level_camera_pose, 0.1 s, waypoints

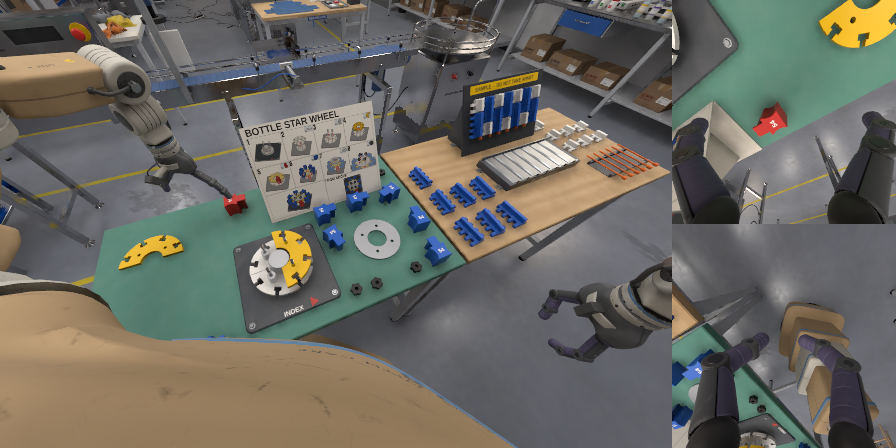R 416 470 86, 0 100 0, -15 0 -99, 34, tips 0 -25 146, 0 25 146. L -392 472 439, 0 100 0, -99 0 15, 126, tips 0 94 133, 0 -93 134. Base. Head 17 54. Camera 622, 0 82 58, 100 0 0
R604618272500600500485500401034t500500500i500500500 L402618360500600500401500515126t500500500i500500500 B500500500 E500500

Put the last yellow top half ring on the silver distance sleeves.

R604617272499600500484500401033 L397621357500600500401500516126t500501499 E498500
